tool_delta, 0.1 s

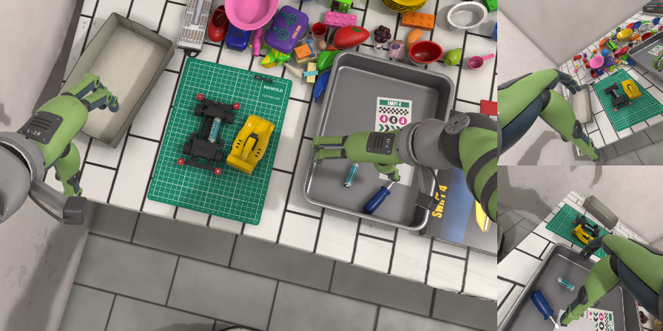R 193 857 185, 4 100 -1, -95 4 30, 118, tips 15 -27 141, 23 110 144, 6 110 144. L -210 633 155, 0 100 0, -24 0 -97, 118, tips 15 27 141, 23 -110 144, 6 -110 144. Camera 1480, 0 98 21, 100 0 0

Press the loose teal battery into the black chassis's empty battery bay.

R500500502500500501483t500512504i500487500m500488500 L500500500500500500500
